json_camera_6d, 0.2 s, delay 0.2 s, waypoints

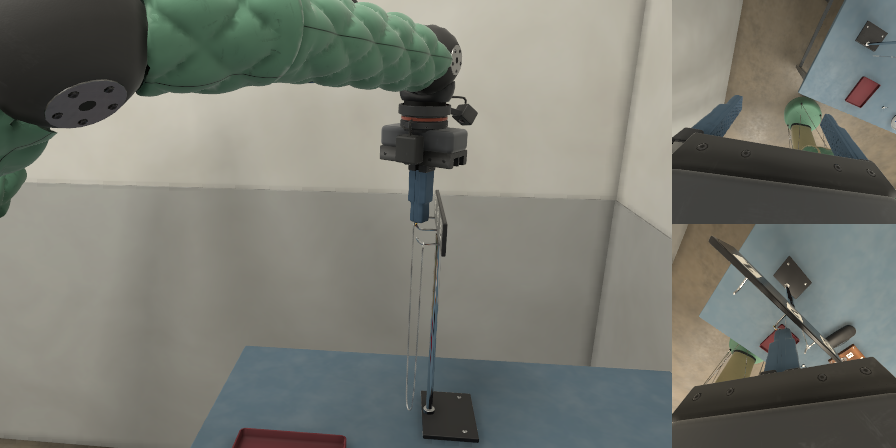R 118 -16 808, 0 96 29, 77 19 -61, 0. L -53 -288 1108, -1 96 29, 6 29 -96, 110. Camera 558, 0 -96 -29
{"right": {"position": [0.118, -0.016, 0.808], "rotation": [0.634, -0.222, 0.741, 0.773, 0.187, -0.606], "gripper": 0.000}, "left": {"position": [-0.053, -0.288, 1.108], "rotation": [0.998, -0.013, 0.061, 0.062, 0.287, -0.956], "gripper": 0.110}}

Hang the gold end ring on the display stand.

{"right": {"position": [0.124, -0.008, 0.810], "rotation": [0.634, -0.221, 0.741, 0.773, 0.187, -0.606], "gripper": 0.000}, "left": {"position": [-0.053, -0.288, 1.109], "rotation": [0.998, -0.014, 0.061, 0.062, 0.288, -0.956], "gripper": 0.110}}
